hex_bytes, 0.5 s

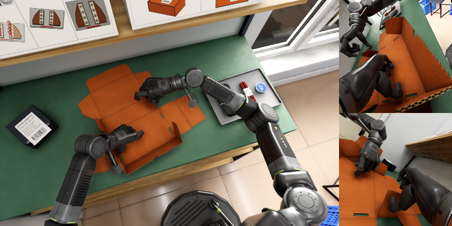R -84 739 364, -59 79 -13, -78 -61 -17, 31, tips 16 14 107, 16 78 107, 6 43 74, -10 40 66, -21 39 59. L -131 803 204, 0 100 1, -77 0 -64, 31, tips 16 -16 107, 16 -80 108, 6 -44 74, -9 -40 66, -21 -39 59. Base. Camera 1652, 3 92 39, 100 -3 0

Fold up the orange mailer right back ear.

875838A07AC280C7FAAE47FF810803800800800800800800800800800800800800800800800800800800A7A80080080080080D8018008008008008008008008008008008007FD
